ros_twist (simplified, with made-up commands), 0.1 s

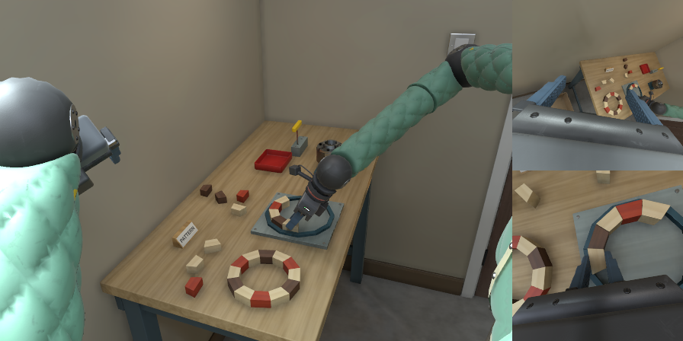R 648 -299 864, 53 7 -85, 14 -99 0, 27. L 711 255 1271, 57 -49 -66, -39 -87 31, 110. Base. Camera 227 547 1539, 47 -75 -47, -86 -51 -5

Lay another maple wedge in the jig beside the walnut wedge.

right_twist: {linear: {x: 0.002, y: 0.002, z: -0.012}, angular: {x: 0.00, y: 0.00, z: 0.00}}
right_gripper: {position: 0.046}
left_twist: {linear: {x: 0.000, y: 0.000, z: 0.000}, angular: {x: 0.00, y: 0.00, z: 0.00}}
left_gripper: {position: 0.110}
cmd_vel: {linear: {x: 0.000, y: 0.000}, angular: {z: 0.00}}
